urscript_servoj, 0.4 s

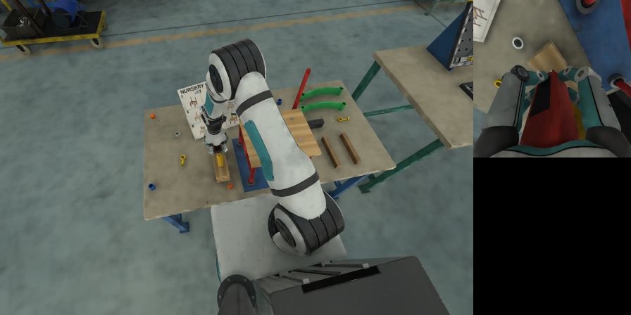R joints -18 55 101 0 24 -162, 551 159 137, 0 0 -100, -100 1 0, 43, tips 0 -26 146, 26 -8 146, 18 26 145, -17 26 146, -26 -8 146. Torso joints 805. Base. Head -12 62. Camera 6 175 1032, 46 -10 -88, -21 -98 0
servoj([-0.3117, 0.9618, 1.7545, -0.0021, 0.4248, -2.8214])
rq_move(186)
set_thumb([0.000, -0.026, 0.146])
set_index([0.026, -0.008, 0.146])
set_middle([0.018, 0.026, 0.145])
set_ring([-0.017, 0.026, 0.146])
set_little([-0.026, -0.008, 0.146])
set_torso([0.805])
set_base([0.000, 0.000, 0.0000])
set_head([-0.2104, 1.0817])

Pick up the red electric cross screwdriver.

servoj([-0.3107, 0.9447, 1.7616, -0.0026, 0.4340, -2.8219])
rq_move(210)
set_thumb([0.000, -0.002, 0.132])
set_index([-0.007, 0.002, 0.124])
set_middle([0.001, 0.000, 0.128])
set_ring([0.001, -0.004, 0.126])
set_little([0.008, 0.001, 0.124])
set_head([-0.2084, 1.0816])
